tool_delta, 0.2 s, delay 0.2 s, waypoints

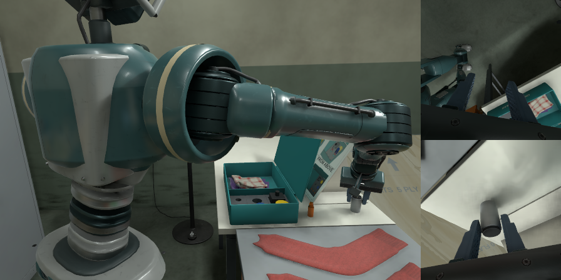R 459 443 795, 18 90 40, -91 -1 42, 32. L -233 184 940, 0 100 0, 72 0 69, 50. Base. Camera 1309, -1 28 96, 100 3 0

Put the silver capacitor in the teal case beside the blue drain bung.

R499500498500501500490 L500500500 B500500500
